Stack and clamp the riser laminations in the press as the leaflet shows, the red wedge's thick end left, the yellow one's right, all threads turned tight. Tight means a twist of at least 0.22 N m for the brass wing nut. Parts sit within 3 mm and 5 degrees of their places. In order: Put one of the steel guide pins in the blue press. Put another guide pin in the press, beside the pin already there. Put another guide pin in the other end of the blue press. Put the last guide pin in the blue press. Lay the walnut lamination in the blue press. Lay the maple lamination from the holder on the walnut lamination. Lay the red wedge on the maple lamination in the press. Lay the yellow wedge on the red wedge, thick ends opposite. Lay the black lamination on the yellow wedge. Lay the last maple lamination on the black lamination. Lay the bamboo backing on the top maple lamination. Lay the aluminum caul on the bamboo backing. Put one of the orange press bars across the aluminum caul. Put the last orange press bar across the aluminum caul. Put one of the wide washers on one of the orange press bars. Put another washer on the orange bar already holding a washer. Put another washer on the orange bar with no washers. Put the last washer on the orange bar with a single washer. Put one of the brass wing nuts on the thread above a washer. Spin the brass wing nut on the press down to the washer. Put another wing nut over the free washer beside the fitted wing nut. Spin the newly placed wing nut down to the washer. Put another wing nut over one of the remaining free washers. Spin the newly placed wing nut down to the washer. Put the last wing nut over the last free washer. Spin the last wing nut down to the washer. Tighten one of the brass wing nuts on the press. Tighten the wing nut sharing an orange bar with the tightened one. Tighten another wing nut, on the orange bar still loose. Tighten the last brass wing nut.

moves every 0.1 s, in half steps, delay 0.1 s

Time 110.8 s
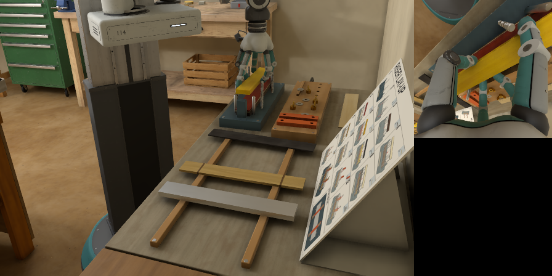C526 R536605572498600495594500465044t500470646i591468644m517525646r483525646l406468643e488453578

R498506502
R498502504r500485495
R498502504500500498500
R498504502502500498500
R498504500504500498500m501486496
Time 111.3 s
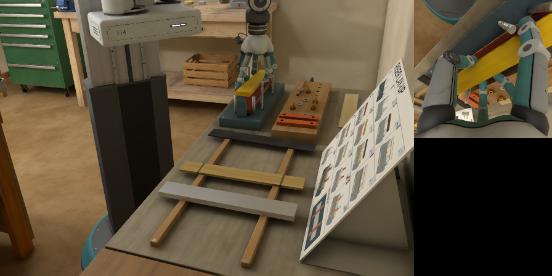C526 R536606572498600495594500465045t500470646i591468644m517525646r482525646l406468643e489454578

R498504498504500498500
R496506498
R496508498502500500500
hold
hold
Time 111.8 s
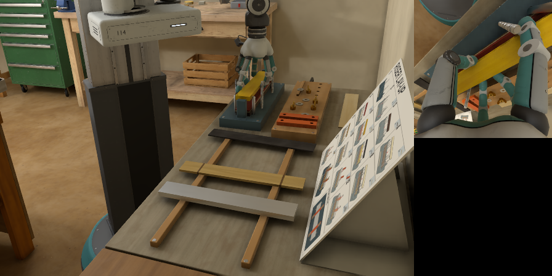C526 R536609572499600498594501465045t500470646i591468644m517525646r482525646l406468643e490455577

hold
hold
R498506500502500498500
R498514500
R498518500504500498500
R498518500504500498500
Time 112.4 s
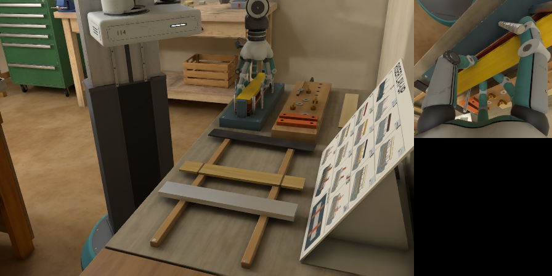C526 R536611572500600500594500465045t500470646i591468644m517525646r482525646l406468643e492457576

R496516498m502485496r499485495
R498510500
R498504500
hold
hold
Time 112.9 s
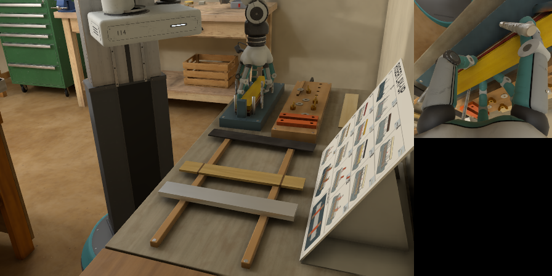C526 R536614572500600501594500465045t500470646i591468644m517525646r482525646l406468643e494458576

hold
Rt500509497i499502501m499494498r501493498l501501500
Rt500499500i500500501m500499500r500499500l501500500
Ri499500500m501500500r499500500l499500500
Ri500501500m501500500r499500500l500501500
Rt500500499i499501500m501501500r499501500l500501500
Rt500499500i500501500m502501500r499501500
Rt500495500i501500499m504504500r496504500l499500500
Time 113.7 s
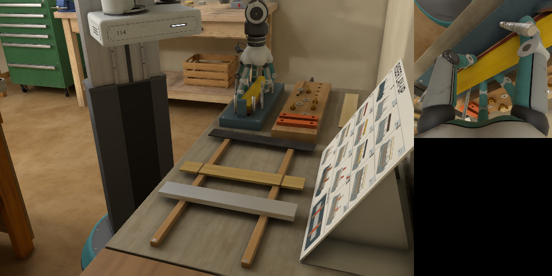C526 R536614572500600500594500465049t500467646i591467644m518527646r482527646l407467643e494458576

Rt500493501i508499496m506506500r494506500l491499495
Ri516498490m505505500r495505500l485497490
Ri514498491m503503500r498503500l487498491
Ri512497491l489497491
Ri509497493l493498494
